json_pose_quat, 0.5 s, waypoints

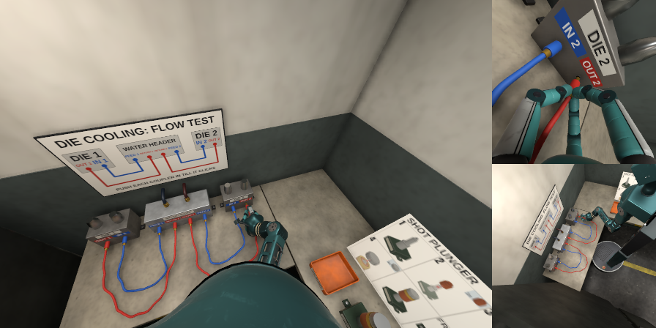R 514 35 62, 82 31 -47, 53 -72 44, 5, tips 0 -12 152, 5 3 149, -12 7 152. Base. Camera 109 8 852, 68 7 -73, 10 -99 0
{"arm": {"position": [0.514, 0.035, 0.062], "rotation": [0.043, 0.775, 0.370, 0.511], "gripper": 0.005, "thumb": [0.000, -0.012, 0.152], "index": [0.005, 0.003, 0.149], "middle": [-0.012, 0.007, 0.152]}, "base": [0.000, 0.000, 0.000]}

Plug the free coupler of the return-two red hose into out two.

{"arm": {"position": [0.524, 0.040, 0.061], "gripper": 0.000, "thumb": [0.000, -0.002, 0.146], "index": [-0.003, -0.002, 0.144], "middle": [0.002, -0.001, 0.144]}}
